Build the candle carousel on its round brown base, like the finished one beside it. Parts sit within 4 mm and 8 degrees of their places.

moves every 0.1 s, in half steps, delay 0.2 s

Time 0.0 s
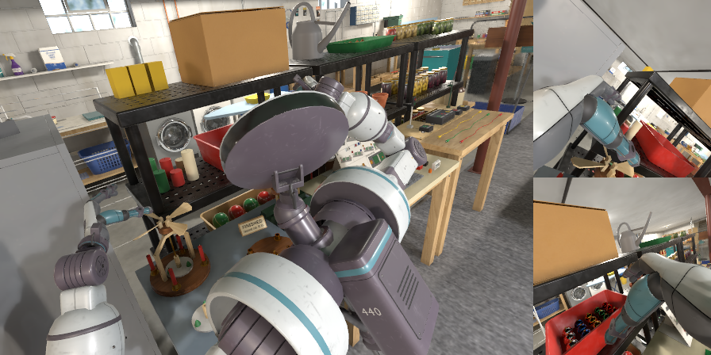C527 R517562534440554560543459580119t521486652i530630654m506630655e621620505 L386599434544512589582534454119t521513652i530370654m506370654e402691302

hold
R500496500 L500496500
R501488498e496492502 L501486498e498484496
R501474498e495482504 L501474498e499470494
R503462500e495470504 L501462498e500456493
R501452498e496460502 L502452501e498450496
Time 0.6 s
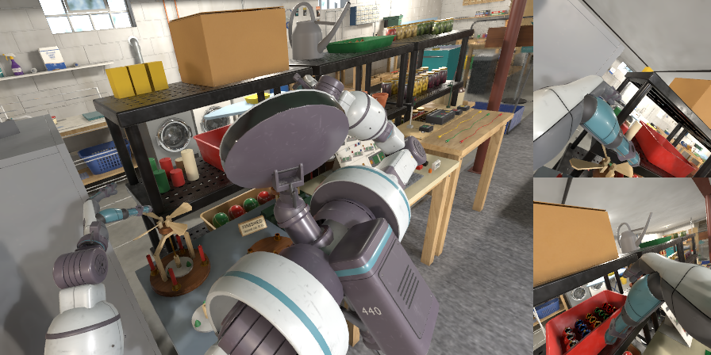C527 R517559534440553560543459580119t521486652i530630654m506630655e620618506 L386596434544512589582534454119t521513652i530370654m506370654e402688301

R501444498e496448502 L500442500502500501500e494444498
R501444498502500501500e499448502 L500444500e496446499
R500448500e500452500 L498448499e496450499
R500456500e500458500 L500456500e498454499
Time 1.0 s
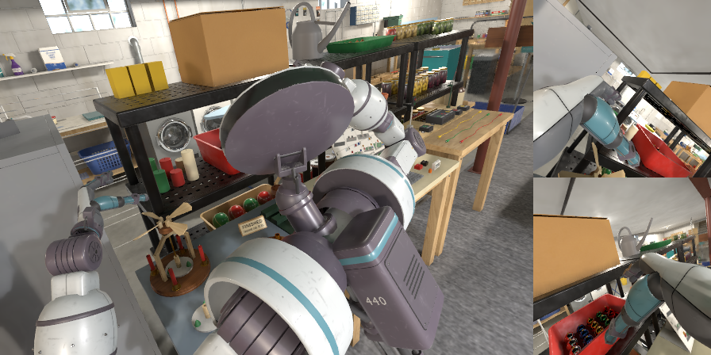C527 R518548534440553560543459580119t521486652i530630654m506630655e620608506 L386585434544512589582534455119t521513652i530370654m506370654e401677301

R500458500e500458500 L500456500e498456499
R500460500e500460500 L500460500e501458498
R500458500e500458500 L501458498e502456497
R501456498e500458500 L501458498e502454497
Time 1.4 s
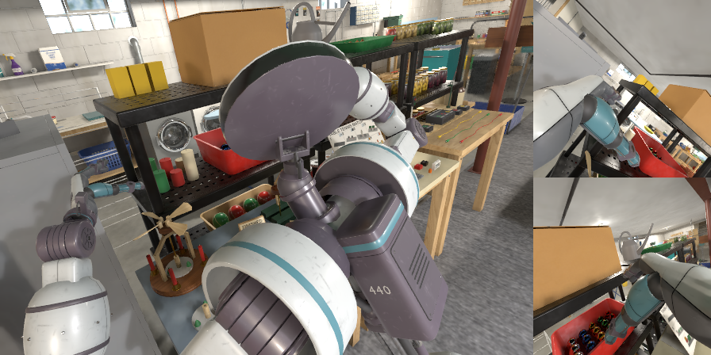C527 R518539534440553560543459580119t521486652i530630654m506630655e620600506 L386576434544512589582534455119t521513652i530370654m506370654e401668301

R501454498e500454500 L500454500e501452498
R500456500e501454498 L500456500e501452498
R500458500e501458498 L500460500e503454495
R500458500e501458498 L500458500e503454495
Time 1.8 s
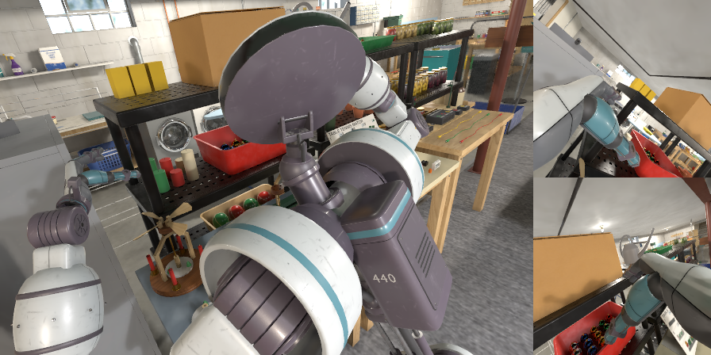C527 R518530533440553560544459580119t521486652i530630654m506630655e620590506 L386567434544512589582534455119t521513652i530370654m506370654e401658300

R500458500e501460498 L500458500e505452496
R500458500e502458497 L500458500e506452495
R500460500e502458497 L500460500e507452493
R500462500e501458498 L500462500e509452491
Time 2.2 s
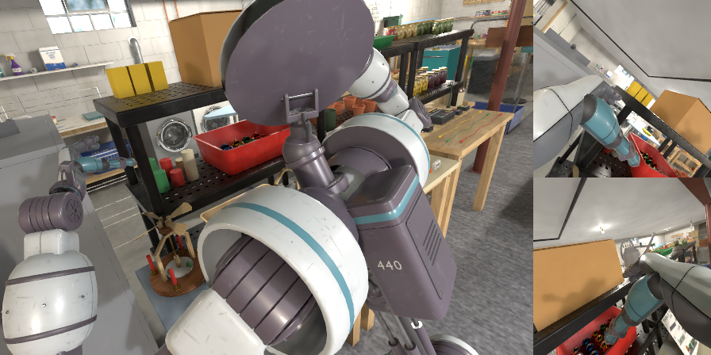C527 R518521534440553560544458580119t521486652i530630654m506630655e620582506 L386558434544512589582534455119t521513652i530370654m506370654e402649299

R497470500e498468499 L499472502e514456488
R496482502498500499500e493484500 L497486500498500499500e517466487
R495496504e492498501 L496500502e511484491
R495504504
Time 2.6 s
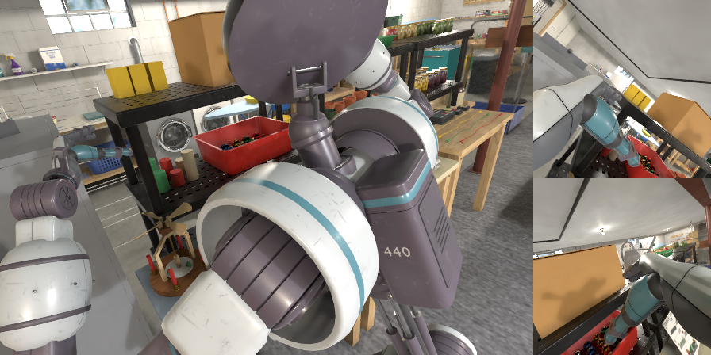C527 R517515534440553560544459580119t521486652i530630654m506630655e620575506 L386552434544512589582534455119t521513652i530370654m506370654e404640297

L499502502
hold
hold
hold
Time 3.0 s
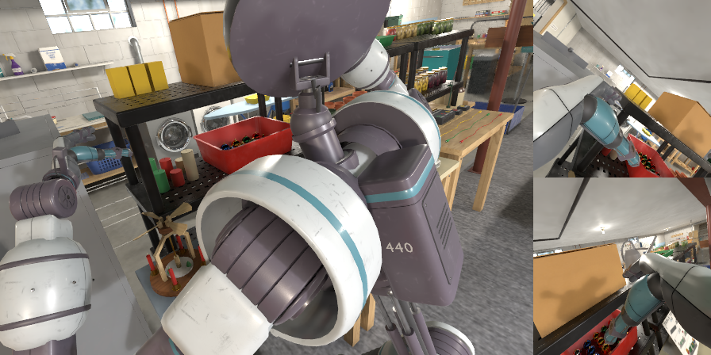C527 R517516534440554560543459580119t521486652i530630654m506630655e619576506 L386553434544512589582534454119t521513652i530370654m506370654e405640297

B494499495
B483497488
R507498497 B470494478
B459492469
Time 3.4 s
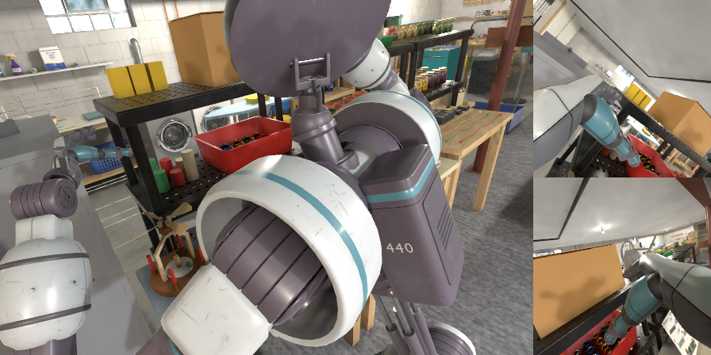C527 R520516534441554560544459580119t521486652i530630654m506630655e624575503 L388554435546512588582533453119t521513652i530370654m506370654e407640297

B449491461
B441490456
B435490452
B432490450
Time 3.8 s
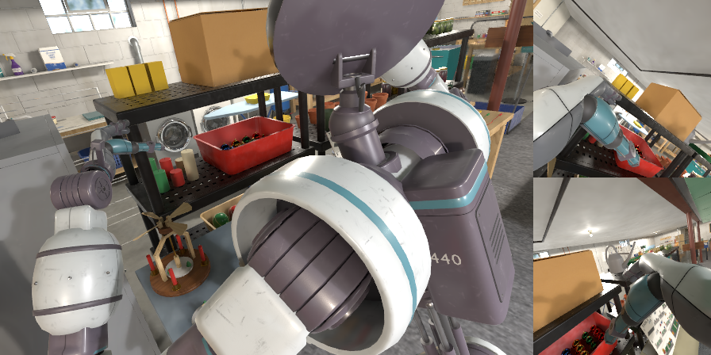C527 R558516525448554566552459575119t521486652i530630654m506630655e656576485 L416553441554512583576534445119t521513652i530370654m506370654e419640302

L501498496 B431489449
B433489450
B437490453
B444491458
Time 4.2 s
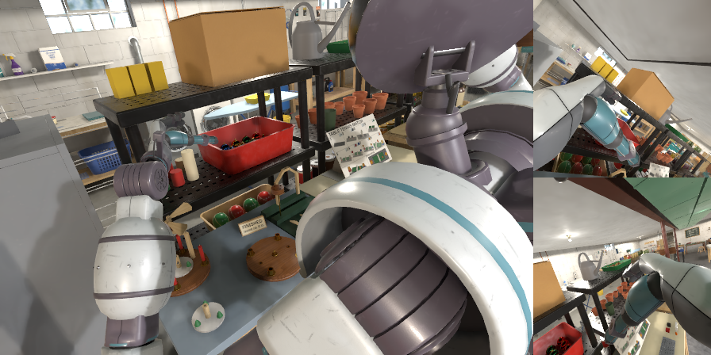C527 R607516506457553573562459566119t521486652i530630654m506630655e698576453 L455553443566512574568534435119t521513652i530370654m506370654e438640305

B453492464
B464494472
B475496481
B488498491
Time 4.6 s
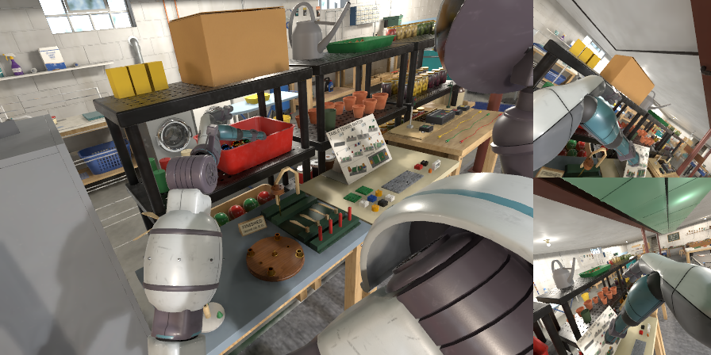C527 R642515487465553577569459559119t521486652i530630654m506630655e726576425 L483552441573512567561534428119t521513652i530370654m506370654e451640306

hold
hold
hold
hold
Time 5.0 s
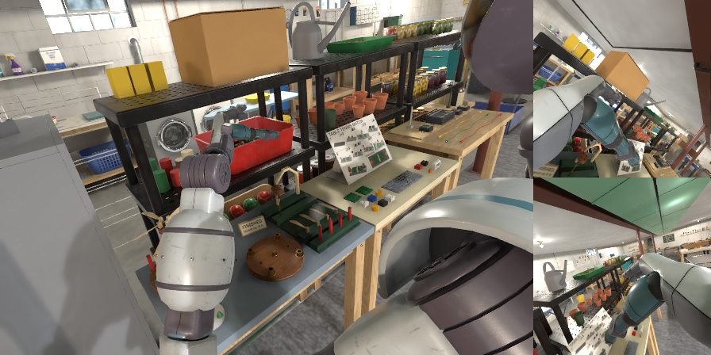C527 R645516485467553578570459558119t521486652i530630654m506630655e729576421 L486553441574512566560534427119t521513652i530370654m506370654e453640306

hold
hold
hold
hold
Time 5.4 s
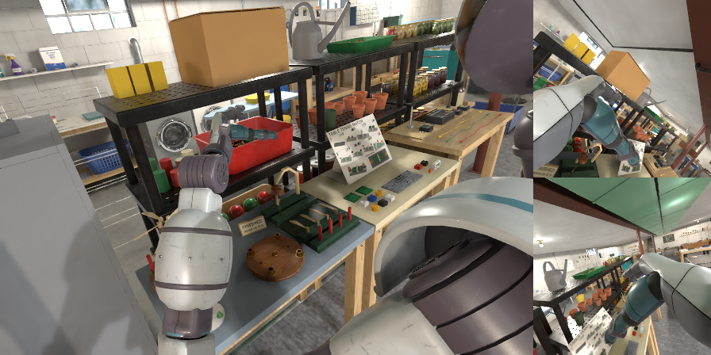C527 R646515485467553578570459558119t521486652i530630654m506630655e729576421 L487552440574512566559534427119t521513652i530370654m506370654e453640306

hold
hold
hold
Li498500500m500512500
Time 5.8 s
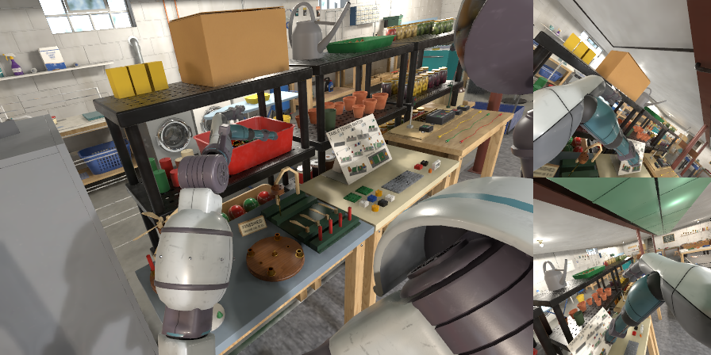C527 R645516485467553578570459558119t521486652i530630654m506630655e729576421 L486553441574512566559534427119t521513652i530370654m506370654e453640306

Li495500500m500542491
Li493500499m501567464
Li494500499m502560445
Lm501533454
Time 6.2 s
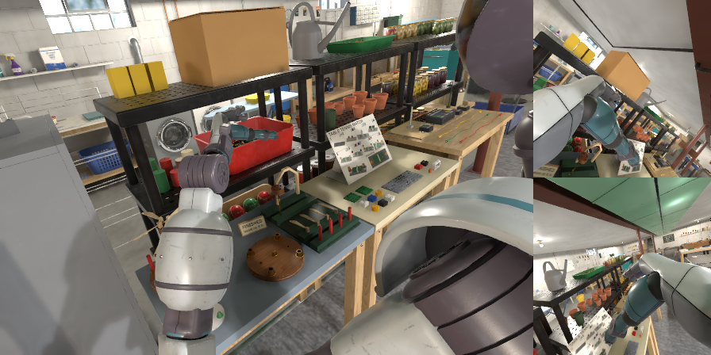C527 R645516485467553578570459558119t521486652i530630654m506630655e730576421 L486553441574512566559534427101t521514652i525371653m507413644e453640306

Lm500510474
Lm501502489
hold
hold
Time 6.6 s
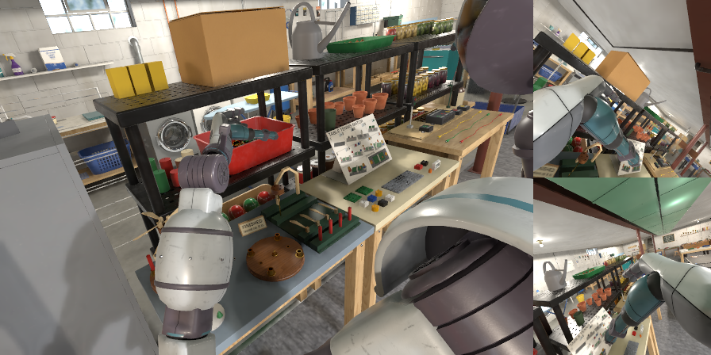C527 R645516485467553578570459558119t521486652i530630654m506630655e730576421 L486553441574512566559534427085t521514652i522371653m508446596e453640306

hold
Ri498500500m500484500
Ri495500500m500452488
Ri493500499m502431459
Ri494500499m503443442
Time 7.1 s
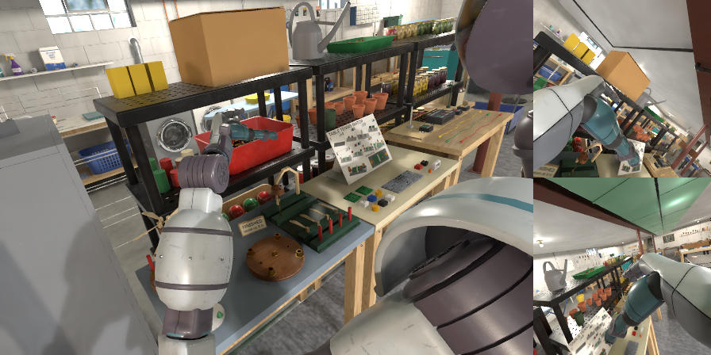C527 R645516485467553578570459558119t521486652i529630654m506621655e730576421 L486553441574512566559534427085t521514652i522371653m508446593e453640306

Rm503472452
hold
Rm500499493
hold
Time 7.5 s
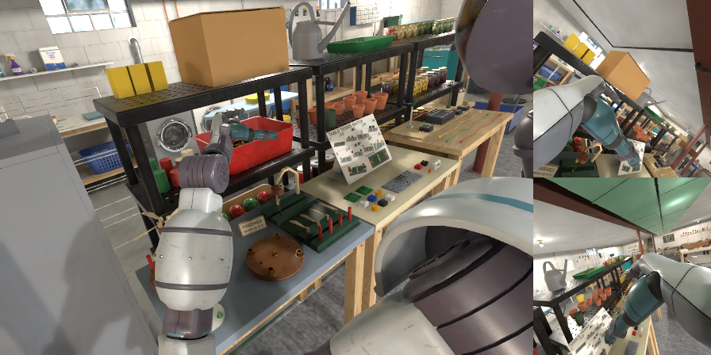C527 R645516485467553578570459558085t521486652i522629653m509555597e730576421 L486553441574512566559534427085t521514652i522371653m508446593e453640306

hold
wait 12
R481524506502494494500t500501500i499493502 L487524491497502508500t500499500i499507502
R462550515501486488500t500504501i499488502 L472548480496504517500t500496501i499512502
R444574519501478481500t500507502i500486502 L461566472493508527500t500493501i500514501
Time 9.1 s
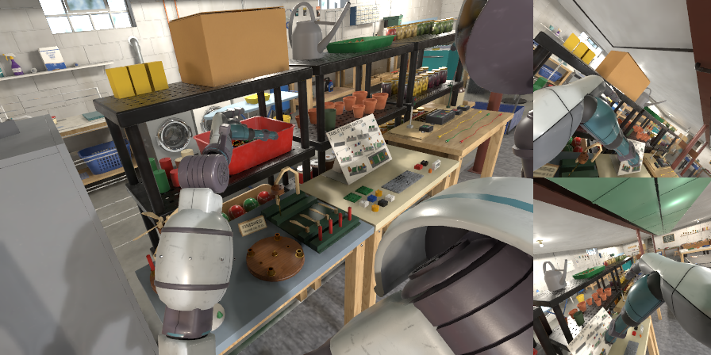C527 R645517485467554578569458559084t522486652i522628653m508554593e729577421 L486554440574514566559534426084t522514652i522372653m508446593e452639305

R437578519503472475500t500510501i500488500 L457570471491510533500t500490501i500512500
R434582520503468472500t500511501i500489500 L457572471489512536500t500489501i500510500
R436584521501468474500t500511500i500489500e489574485 L461574472489512536500t500489500i500510500
R436584518503468475500t500509499i500489500e492564480 L462572470489512536500t500489500i500511500
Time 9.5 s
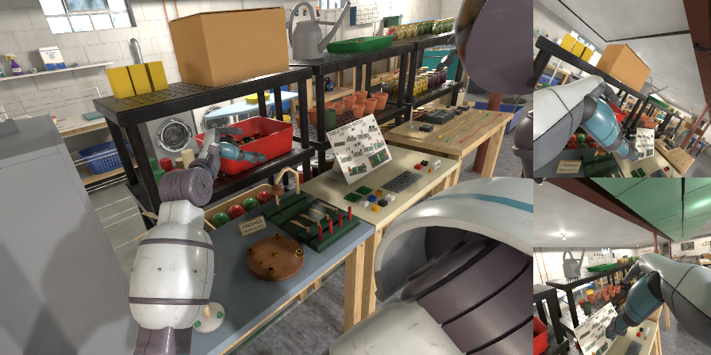C527 R632533489462559572549447569065t522497654i521611655m508554593e726592421 L477569434573533560546541421065t522503653i521389654m508446593e446632289

R435584515504468473500t500510500i500489500 L462572470489510536500t500489500i500511500
R434582514504468473500t500510500i500489500 L462572470489510536500t500489500i500511500
R434582514501468474500t500511500i501489500 L461572472489512536500t500489500i501511500
R432584513501468474500t500510500i501489500 L461574472488512538500t500490500i501511500
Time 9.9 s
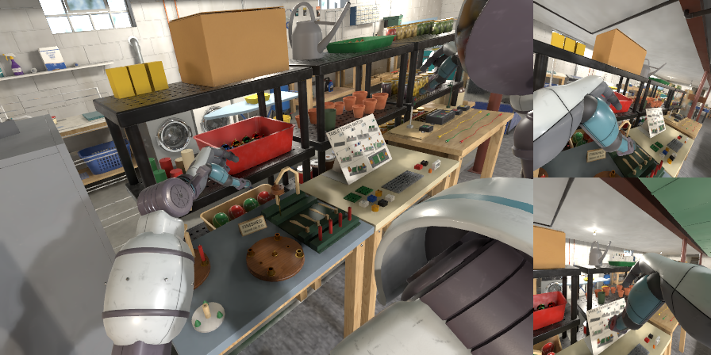C527 R619550492459565564522439576046t522509654i521597655m508554593e725603417 L470585428565555552529545416045t522490653i521402654m508446593e444627280

R432584513503468475500t500510500i501493500e508502486 L464576472488512538500t500490500i500504500
R431582510503466475500t499510500i500495500 L464576472489510536500t500490500i500504500
R433582508503466472500t499510500i500496500 L465574473490510537500t500490500i500503500
R429584506503468472500t500511500 L464574472490510537500t500499500i500504500m500500499
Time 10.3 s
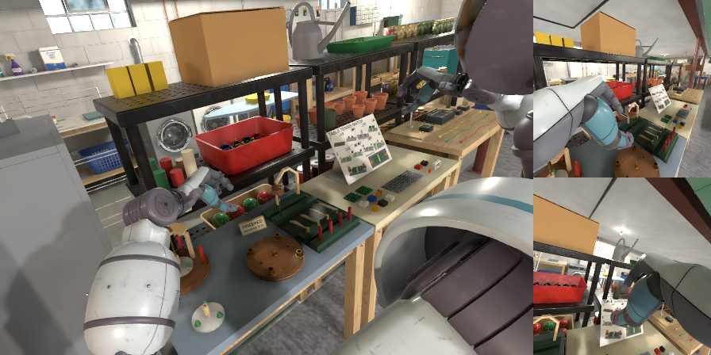C527 R605567494459572556494436577029t522521654i523587655m508554593e726603415 L461601422552574542511544411029t522478653i522411654m508446593e442623274

R429582506501468474500t501503499i501495499m500500499 L464574472489512536500t501490498i502515498m500500497
R428582505501468474500t501512497i502485497m500500497 L465576473488510538500t500499500i500501500m500499500
R430582504501468474500t500501500i500500501m500501500e478486534 L467578474488510538500t500497500i500501500m500500501
R428582501501468474500t500503500i500499500m500500501e459534537 L467578474489510536500i499493501
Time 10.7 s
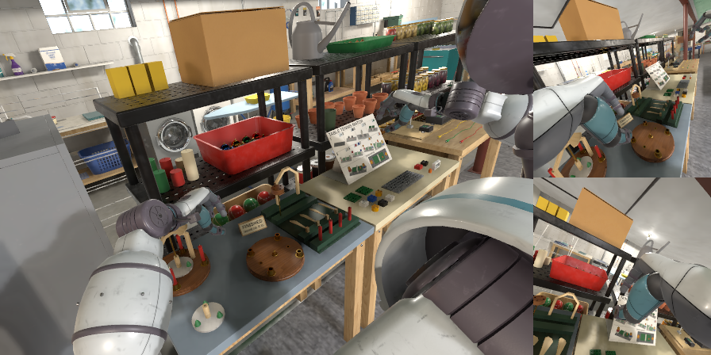C527 R591585495462579549465439571016t522531653i523580654m508554592e727594419 L453617416533588534493538408015t522469653i523421654m508446591e441619269

R428582498501466474500t500498501i499508501e449550537 L465578473489510536500
R427582495501466474500e449540537 L467578474489510536500
R427582492501468474500e446536538 L468578472489510536500
R427582489501468474500 L471580472489512536500
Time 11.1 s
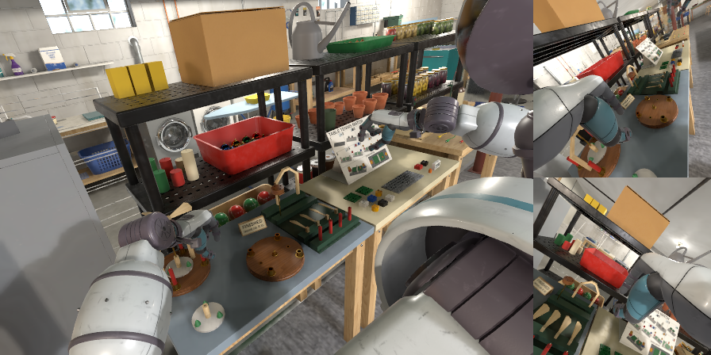C527 R577602494468585542439447559015t522533653i523582654m508554593e718601426 L445633411511596525478527406020t522470653i523414655m508446593e441616264

R428580488501468474500 L470580474490512537500
R428580483501468474500 L470584474489510536500
R428580481504468473500 L471582475489510536500
R429578476504468473500 L476580478491510533500
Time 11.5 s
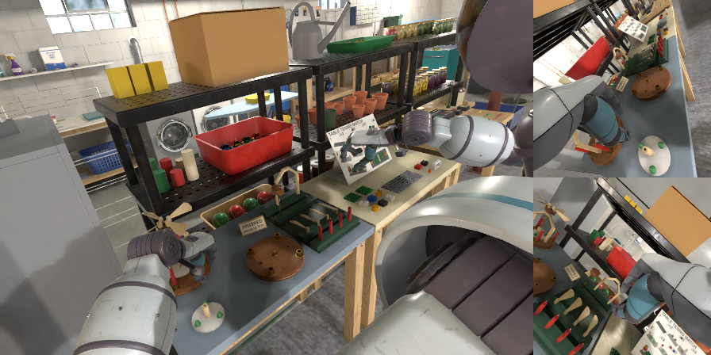C527 R562619491475590537419460542016t522533653i523584654m508554593e705609434 L438650405488598518466513407020t522470653i523414655m508446593e441614260

R429578472501468474500 L480578480493508527500
R430576467501470474500 L487562488496504517500
R431576463501470474500 L493542495
R434576455503468472500 L500520500500500503500
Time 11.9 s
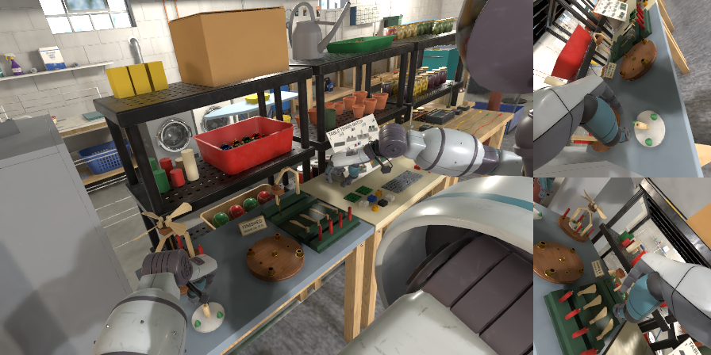C527 R548635485485593535405476522016t522533653i523584654m508554593e690616441 L433666401471595514460501409020t522470653i523414655m508446593e443616258

R439574451501468474500
R447568450502472477500
R459562454501478481500
R476550468501486488500 L500500500
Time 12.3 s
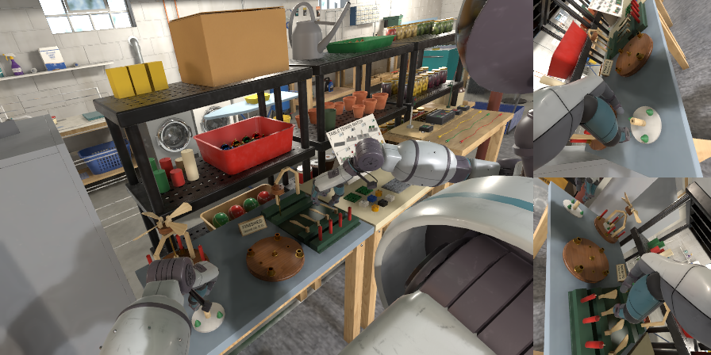C527 R536650476495594534400494501016t522533653i523584654m508554593e675621445 L433668401469594514460500409020t522470653i523414655m508446593e443617258

R490538486
R500520497
R501508498500500500500
hold
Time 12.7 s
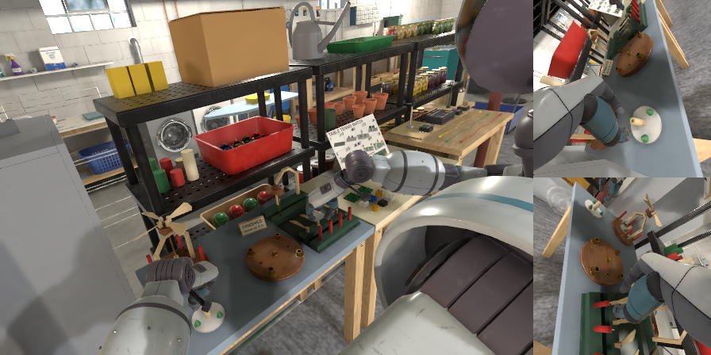C527 R533659472497594534400499494016t522533653i523584654m508554593e671624445 L433668401469594514460500409020t522470653i523414655m508446593e443617258

R500500500
L500504500t500498500i500501500
L500518503t500497500
L503532507t500493499i501505499m500500498
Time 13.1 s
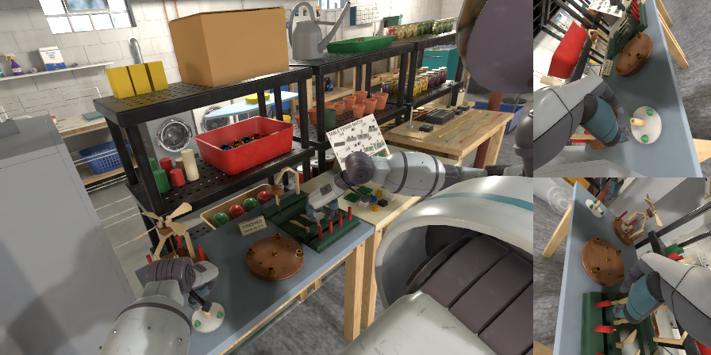C527 R533659472498594534400500494016t522533653i523584654m508554593e671624445 L433669401469594514460500409019t522470653i523414655m508446593e443617258

L502538504t499500500i500499500m500499500
L500534503t500496499i500503499m500500499
L500530500t499502501i499499501m500500501
L500526500t500499500i500501500
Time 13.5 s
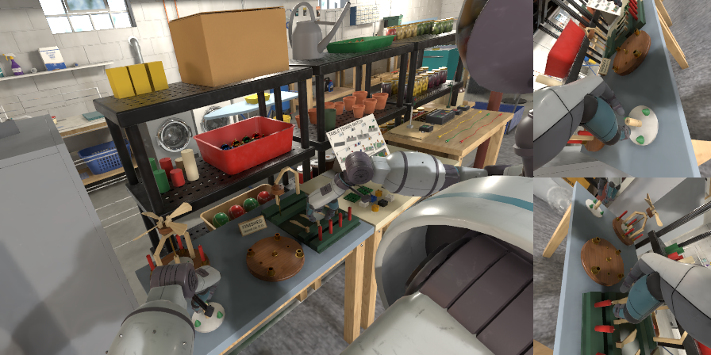C527 R533659472498594534400500494016t522533653i523584654m508554593e671624445 L433675402470594514460500409015t522466653i523416654m508445592e445620259

L500520500t500496499i500504499m500500498
L500514500t500498500i500502500m500500501
Lt500495500i500504500m500500501
Lt500494501i501506501
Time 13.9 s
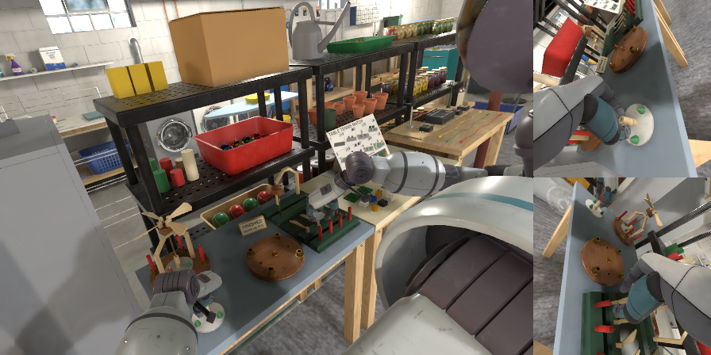C527 R533659472498594534400500494016t522533653i523584654m508554593e671624445 L433679402469594514460500409011t522464652i523419654m508446591e446622260

Lt500491500i501509500
Lt500496500i501504500
Lt499500500i500501500
Lt500496499i500504499m500500499
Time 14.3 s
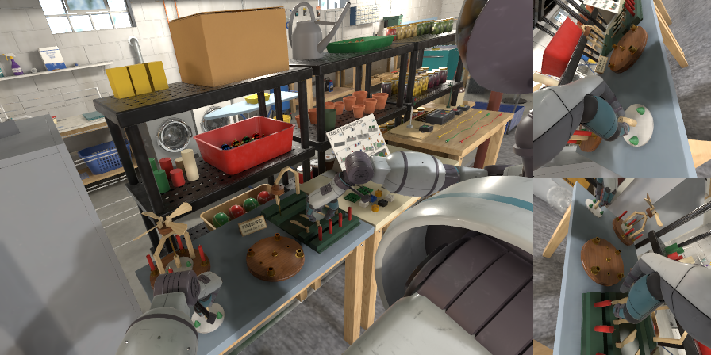C527 R533659472498594534400500494016t522533653i523584654m508554593e671624445 L433680402469594514460500409003t522458654i524424655m508446593e446622259

L498500499t501491497i501509497m500501496
L497500498t502488496i502511496
L497500498m500500496
L498498499t501489497i502511497m500500496
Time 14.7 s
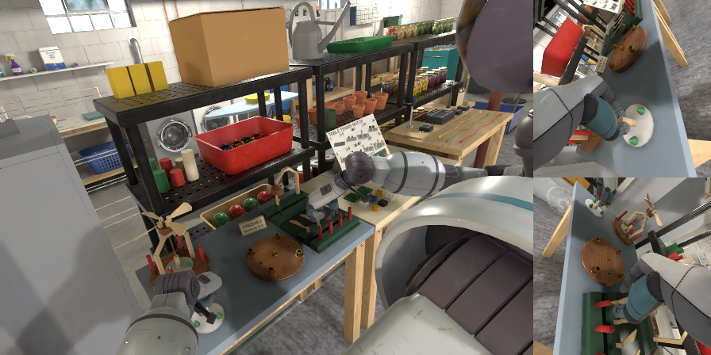C527 R533659472498594534400500494016t522533653i523584654m508554593e671624445 L433680402469594514460500409001t522457653i524425654m509446590e446622259

L502486501m500500496
L507470507500502500500m500500496
L524456525500504500500m500500496
L542452545498506499500
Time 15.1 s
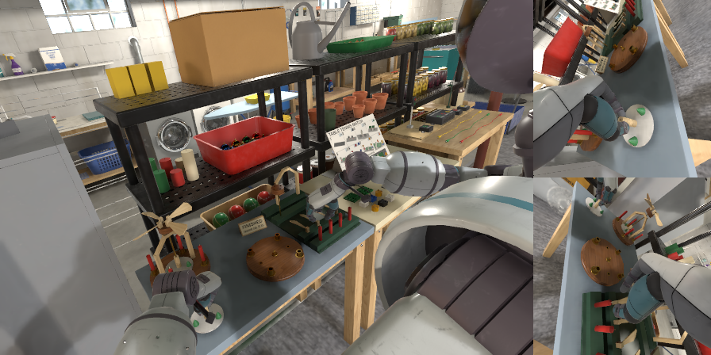C527 R533659472498594534400500494016t522533653i523584654m508554593e671624445 L433677402469594514459500409001t521457653i524425655m509446585e445621259

L560454565498506499500m500500496
L570458574500506500500
L574464579500506500500
L575466581500506500500t502489497m500499498
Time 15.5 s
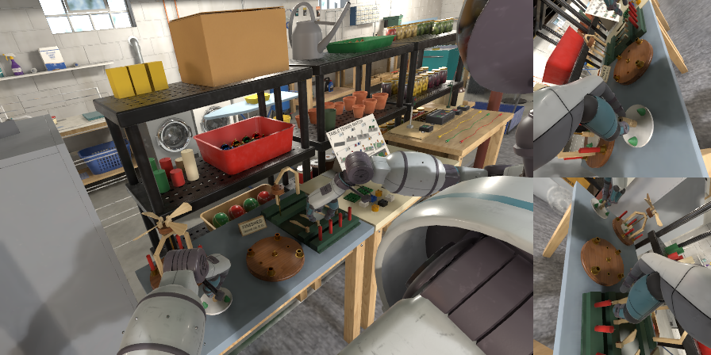C527 R533659472498594534400500494016t522533653i523584654m508554593e671624445 L444668413470594515455500410001t521457653i524425655m509446581e445626271

L577470582500506500500
L578476580500508500500
L580480581500508500500
L578484583503508500500
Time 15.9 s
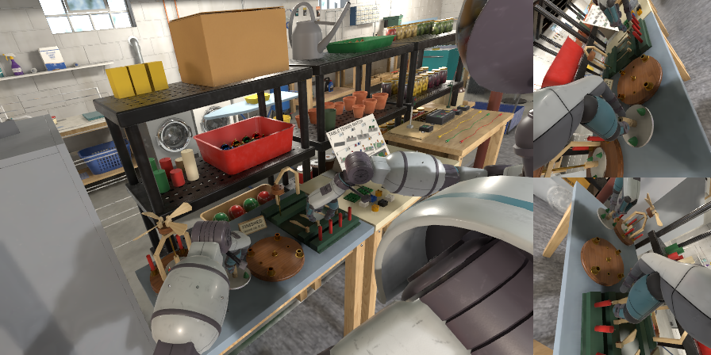C527 R533659472498594534400500494016t522533653i523584654m508554593e671624445 L459662430471594516451500413001t522457653i524425655m509445579e448633291

L578486583503506500500
L577492582500506500500
L578498580500508500500
L571508576500508500500
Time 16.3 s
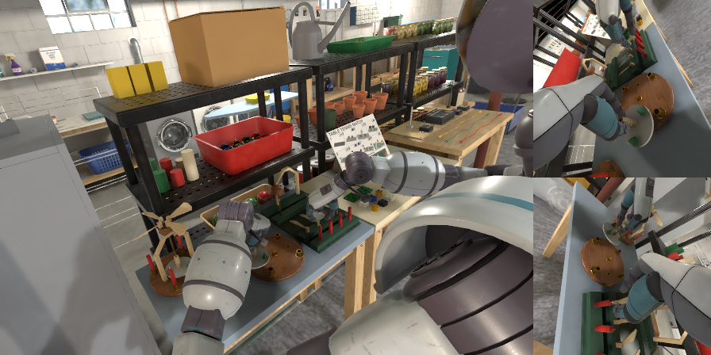C527 R533659472498594534400500494016t522533653i523584654m508554593e671624445 L475659447472594517447500415001t522457653i524425655m509445579e453639311

L555522557
L535528537503504500500
L517530514
L505522503
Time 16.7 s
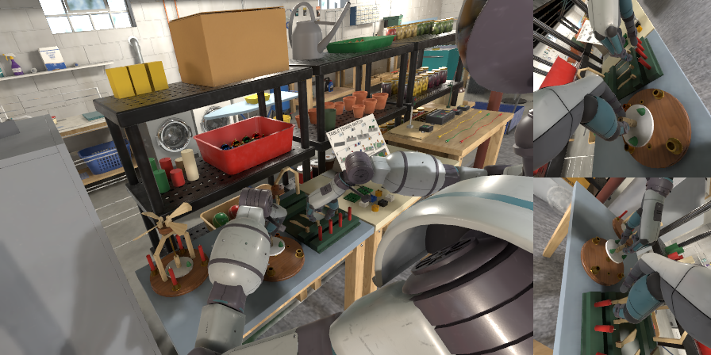C527 R533659472498594534400500494016t522533653i523584654m508554593e671624445 L487663459473594518444500417001t522457653i524425655m509445579e459642324

hold
hold
L500500500
hold
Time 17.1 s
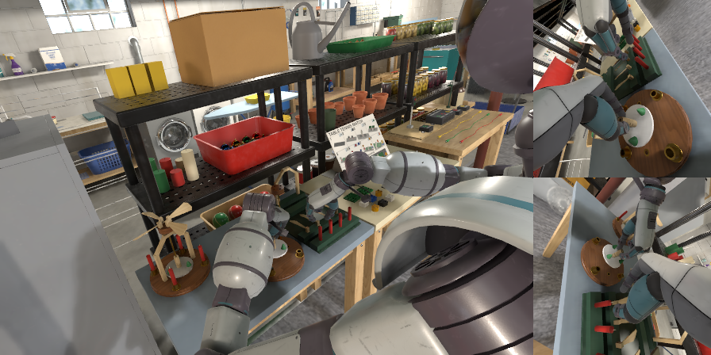C527 R533659472498594534400500494016t522533653i523584654m508554593e671624445 L488666460473594519443501418001t522457653i524425655m509445579e460643324

L500502500
L499508502503496500500
L500514503508492499500
L502516501
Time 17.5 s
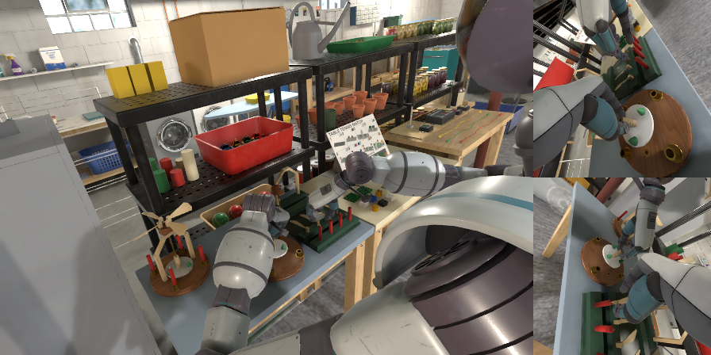C527 R533659472498594534400500494016t522533653i523584654m508554593e671624445 L488666460473594520444501417001t522457653i524425655m509445579e461644323

L501512498
L500508500
L500510500
hold
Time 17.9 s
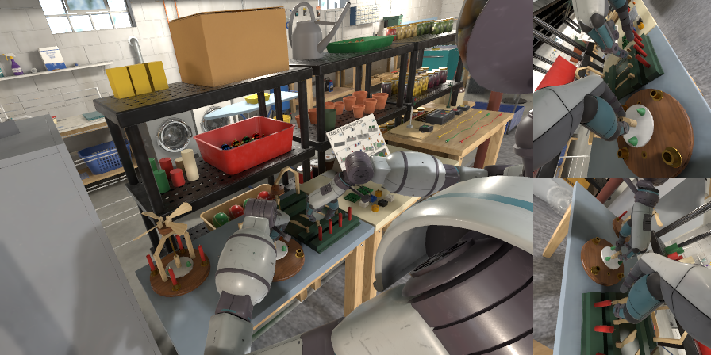C527 R533659472498594534400500494016t522533653i523584654m508554593e671624445 L488669460473594522446504416001t522457653i524425655m509445579e462646321

hold
hold
R497516508t500501500i500499500 L500510500
R494530515i499500500 L500520500t502492498i501508498m500499500
R493542517t500505499i500496499m500500498 L500520500t501497499i500503499m500499500
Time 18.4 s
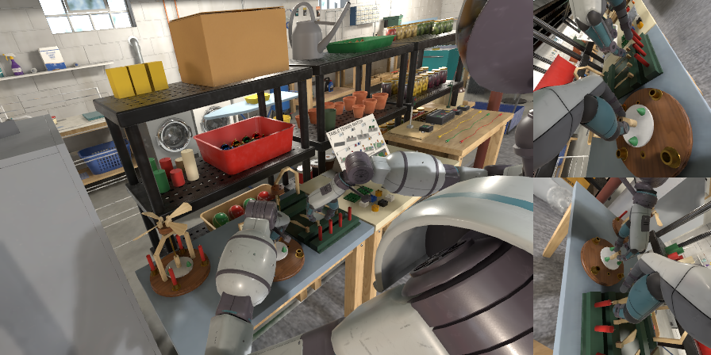C527 R533659472498594534400499494016t522533653i523584654m508554593e671624445 L488670460473594522446504416001t522457653i524425655m509445579e462646321

R492538514500500500500t500501500i500499500m500501500 L500508500t500501500i500499500m500501500
R495540507t500502500i500498500m500500499 L500502500m500501500
R499538502t500505499i501495499m500500497 Lt500501500i500499500
R500538500t500499501i500501501m500500501 Lt500501500
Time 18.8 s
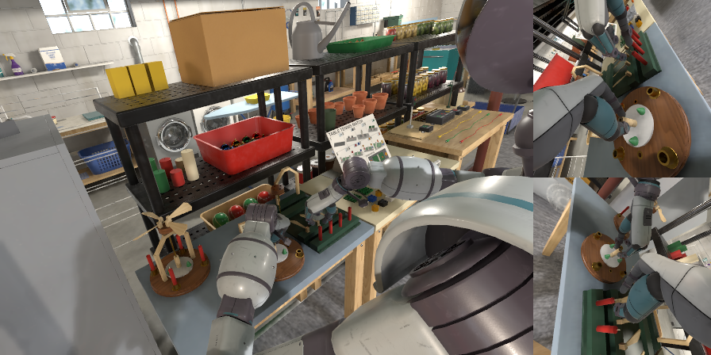C527 R532667475498594534400500494012t522535653i523582654m509555592e669627443 L488673460473594522446504416003t522458653i524424655m509445579e463647320

R502536501t500499500i500501500m500500501 Lt500503500i500497500
R500526500t500502500i500498500m500500501 Lt500508500i499493500m500500502
R500516500t500501500i500498500m500500501 Lm500500507
R500506500t499505501i500495501 Li499496500m500501511
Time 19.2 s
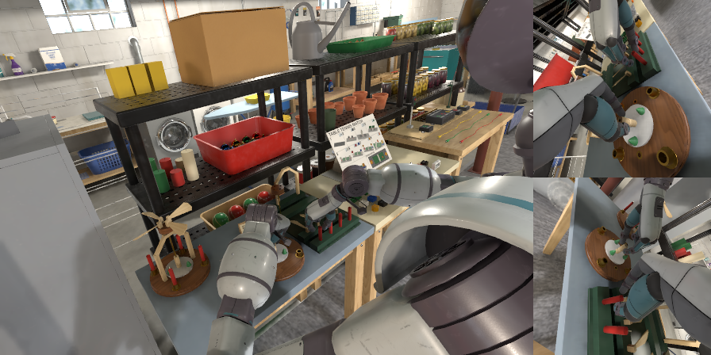C527 R532674475498594534400500494012t522536653i523581655m509554592e669630442 L488673460473594522446504416006t522460653i524422655m509445579e463647320

R500504500t499507501i500494501 Lm500501509
Rt500504500i501496500 Lt500501500m500502505
Rt500505500i501494500 Lm500500503
Rt501503499i501495499
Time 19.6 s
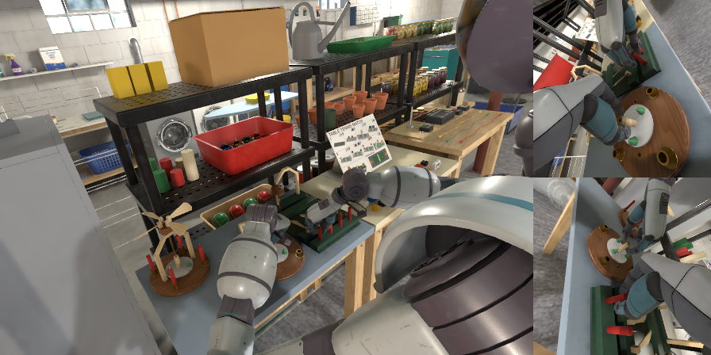C527 R532676475498594534400500494003t521542654i524575655m509554593e669630441 L488673460473594522446504416015t522467653i523416655m509447589e463647320

Rt501508498i501492498m500500497 Lm500499502
Rm500499496 L500496500m500499502
R496500499t500505498i500496498 L500476500
R491498499t501507498i501495498m500500496 L498454499
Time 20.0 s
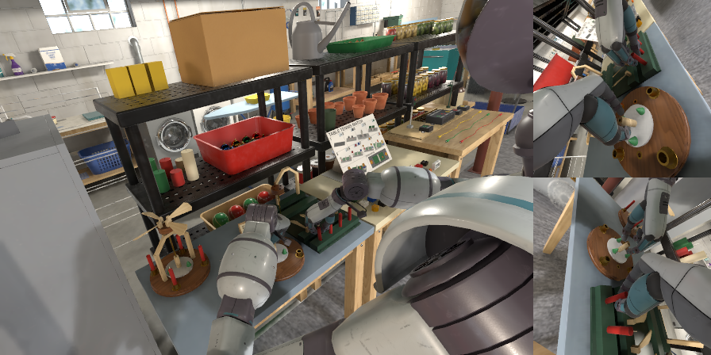C527 R532676475498594534400500494000t521544653i524571655m509554591e669630441 L488673460473594522446504416015t522467653i523416655m509447592e463647320

Rt501507498i501494498m500500496 L491440489501494498500
Rt501509498i501493498m500500496 L479440475503488495500
Rm500500496 L459442451506482492500
Rm500500496 L442444434509476491500e476498427
